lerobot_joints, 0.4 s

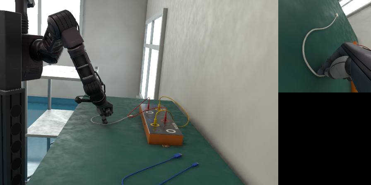R joints 54 142 -126 117 29 22 17, 50 -484 11, 6 -26 -96, 98 22 0, 0, tips 7 41 103, 16 33 102, 6 38 53, -9 37 47, -19 35 43. Torso joints 586. Base. Camera -920 -978 376, 92 33 -20, 35 -93 9
{"j1.pos": 53.7, "j2.pos": 141.9, "j3.pos": -125.7, "j4.pos": 117.1, "j5.pos": 28.8, "j6.pos": 22.0, "j7.pos": 16.6, "grip.pos": 0, "thumb_x.pos": 6.8, "thumb_y.pos": 41.4, "thumb_z.pos": 102.7, "index_x.pos": 15.7, "index_y.pos": 33.0, "index_z.pos": 101.8, "middle_x.pos": 5.7, "middle_y.pos": 38.0, "middle_z.pos": 52.7, "ring_x.pos": -8.9, "ring_y.pos": 36.6, "ring_z.pos": 47.1, "little_x.pos": -18.5, "little_y.pos": 34.9, "little_z.pos": 42.8, "t1.pos": 585.5, "forward.pos": 0.0, "left.pos": 0.0, "turn_left.pos": 0.0}

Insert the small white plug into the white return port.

{"j1.pos": 55.2, "j2.pos": 144.4, "j3.pos": -133.8, "j4.pos": 106.4, "j5.pos": 27.5, "j6.pos": 32.8, "j7.pos": 17.1, "grip.pos": 0, "thumb_x.pos": 13.8, "thumb_y.pos": 52.4, "thumb_z.pos": 98.9, "index_x.pos": 17.6, "index_y.pos": 25.1, "index_z.pos": 97.9, "middle_x.pos": 5.7, "middle_y.pos": 37.5, "middle_z.pos": 53.3, "ring_x.pos": -8.6, "ring_y.pos": 36.4, "ring_z.pos": 47.2, "little_x.pos": -18.3, "little_y.pos": 34.9, "little_z.pos": 42.7, "t1.pos": 585.5, "forward.pos": -0.1, "left.pos": -0.2, "turn_left.pos": 0.0}
